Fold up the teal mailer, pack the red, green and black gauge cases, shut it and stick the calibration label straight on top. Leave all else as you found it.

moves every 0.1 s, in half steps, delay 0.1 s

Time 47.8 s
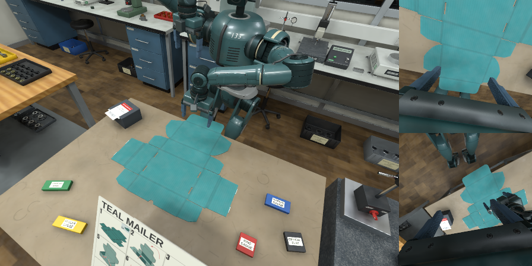C547 R494586439500600500573500431110e453543501 L503641397492600504410491542110e578571379

B504537498
B503535498
B503534498
B503532498
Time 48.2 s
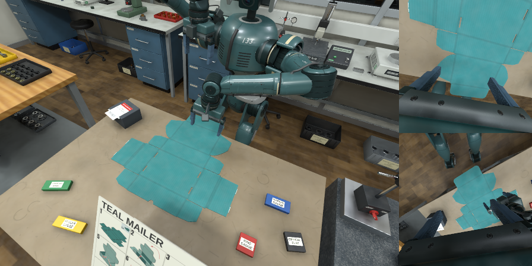C547 R504586427500600500572500431110e464543490 L513641385492600504410491543110e588571366

B503530498
B503529499
B502526499
B502524499
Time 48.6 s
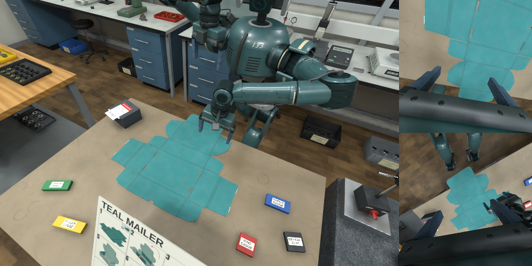C547 R513586417500600500572500431110e472543480 L521641375492600504410491543110e596571356

B502521499
B502518499
B502516499
B501513499
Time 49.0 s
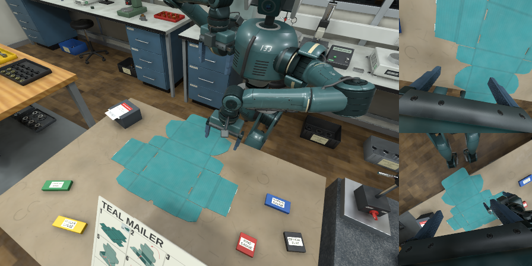C547 R519586410500600500572500430110e478543473 L527641368492600504410491544110e602571349

B501510499
B501507500
hold
hold
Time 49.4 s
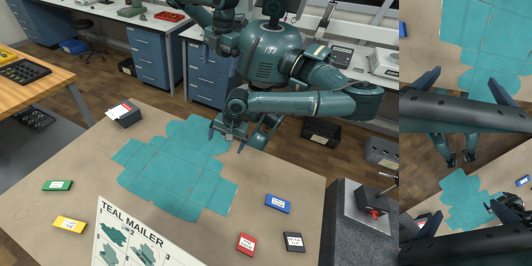C547 R521586407500600500572500430110e481543470 L530641365492600504411491544110e605571345

hold
hold
hold
R466530498503540500492 L500504500500500500492
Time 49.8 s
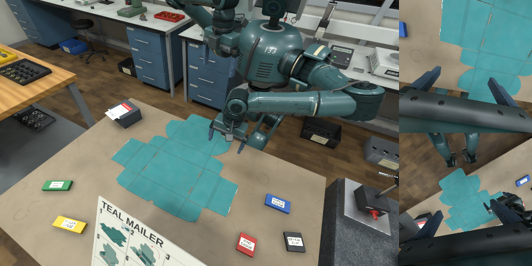C547 R521586407500600500572500430110e481543470 L530641365492600504410491544110e605571345

R432562498503580500483 L499508501500500500483
R415576498503596500500e472516529 L496510501
R418572498503596500488e478514526 L496510501500500500485
R422570497503594500500e480516520 L499510501
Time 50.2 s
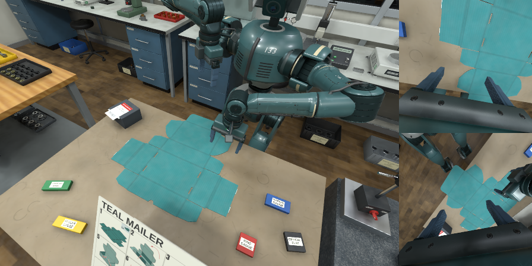C547 R510597406500600502532502405093e477546474 L529642365492600504410491544093e604572345

R421574498503596500492e480520514 L499512501500502500492
R418578498504596501500e482522510 L496516501
R419580497504596501495e482524504 L496520501500500500495
R421586495503596500500e480528503 L499522501
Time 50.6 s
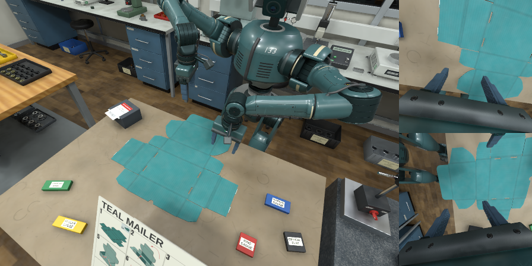C547 R492613406502600504462504407077e473550477 L529645365492600504411491544077e603573345

R424590495501594499494e480532500 L499524501500500500494
R422594497500592497500e480538497 L497530503
R422596497500592497495e475554497 L496534501500500500495
R421600495501594499500e470572499 L497536500
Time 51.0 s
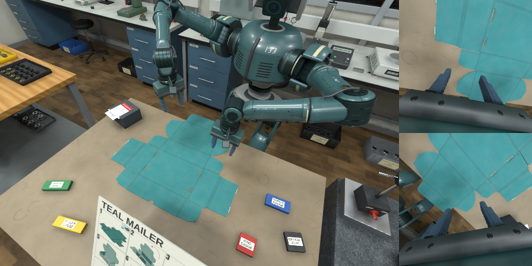C547 R475632405506600503411507454066e469557476 L528650366492600504411491544066e601575345

R422600494501594499494e473576496 L499536501500500500495
R424596495500592500500e477574497 L499534501
R429588495500586500500 L499532501
R455558498499556499500 L499522501
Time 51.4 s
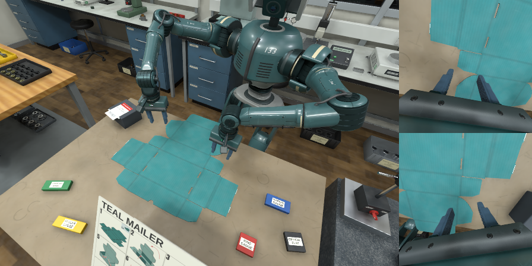C547 R459653404508600499403508522055e463573475 L528658366492600504411491544056e600579345

R483522497 L499508501499502501500
R497500497499502501500
L501500499500500500500
hold
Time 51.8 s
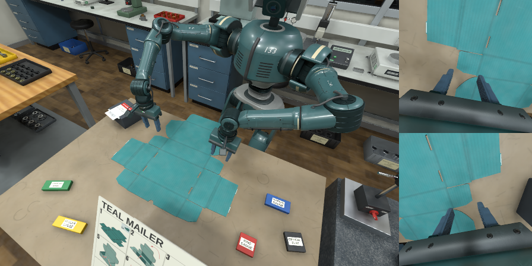C547 R452661404508600496411509545055e462578475 L527661366492600504411491545056e599580345

R500500500 L500500500
R500506500 L501504501
R503534497 L501528499
R504564496500498500500 L500554494
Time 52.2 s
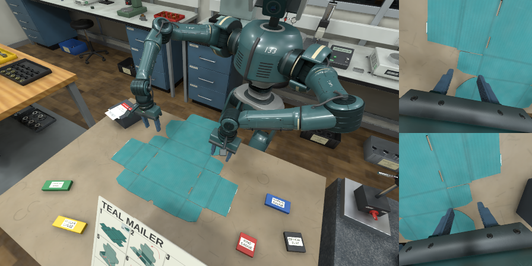C547 R452661404508600496411509545055e462578475 L527661366492600504411491545056e599581345

R504572496 L499560493500498500500
R504562496 L500552494
R503544497 L501540499
R501530499 L501528499
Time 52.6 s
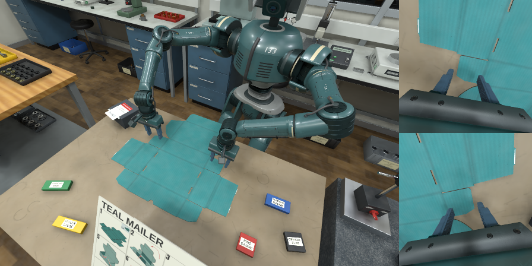C547 R453675403508600496411509544055e463586471 L527672365492600504410492544056e597587344

R499514499 L500514500
hold
hold
hold
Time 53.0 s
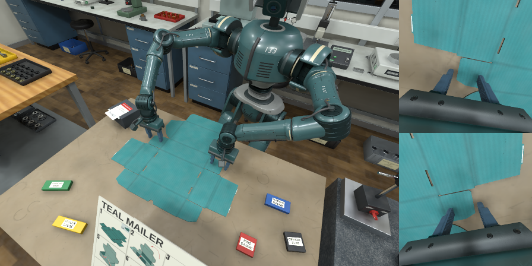C547 R453678402507600496411508544054e463588470 L528676365492600504410491544056e596589345

L500504500
L500508500
hold
hold
hold
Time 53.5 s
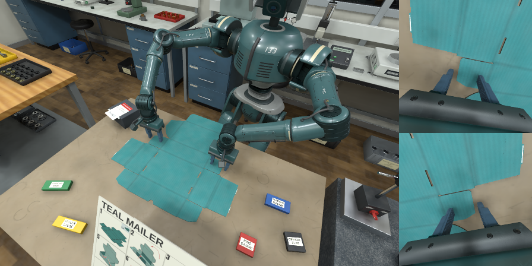C547 R453678402507600496411508544054e463588470 L528677365492600504410491544056e596589345

L499504499
L499508499
L500508500
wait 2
R506502497 L494504503501502501500
